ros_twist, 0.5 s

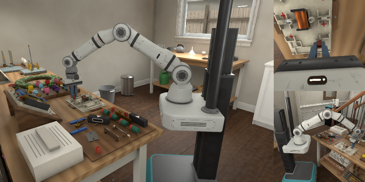R 724 -52 33, 0 0 -100, 70 71 0, 13. Base. Camera 257 1040 459, 5 -94 -33, -100 -6 0

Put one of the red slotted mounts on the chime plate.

twist: {linear: {x: -0.003, y: -0.002, z: -0.004}, angular: {x: 0.00, y: 0.00, z: 0.00}}
gripper: {position: 0.000}
cmd_vel: {linear: {x: 0.000, y: 0.000}, angular: {z: 0.000}}
